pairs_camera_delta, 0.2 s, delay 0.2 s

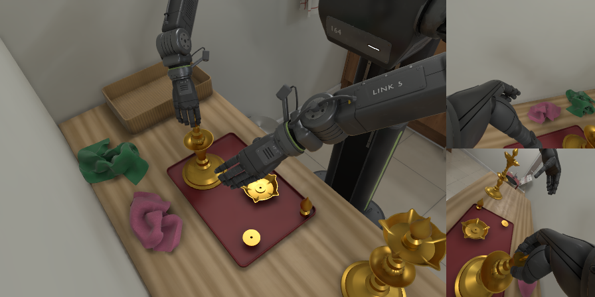R -79 -84 903, 7 65 76, 23 73 -64, 20, tips 11 23 104, 18 55 106, 3 56 105, -10 49 102, -23 51 92. L 30 22 671, -36 17 92, 75 -53 39, 81, tips 13 10 103, 18 -89 104, 3 -89 105, -11 -90 102, -24 -88 86. Base. Camera 1696, -8 -66 -75

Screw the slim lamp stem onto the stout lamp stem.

R: position x=+2 y=+1 z=-3 rotation rx=+2.2 ry=+29.6 rz=+32.8 grip=-15 thumb thumb_x=+3 thumb_y=+9 thumb_z=-2 index index_x=-1 index_y=-9 index_z=-3 middle middle_x=+0 middle_y=-4 middle_z=-1 ring ring_x=+0 ring_y=+0 ring_z=+0 little little_x=+0 little_y=+0 little_z=+0 | L: position x=+0 y=+1 z=+0 thumb thumb_x=+0 thumb_y=+0 thumb_z=+0 | base forward=+0 left=+0 turn_left=+0.0
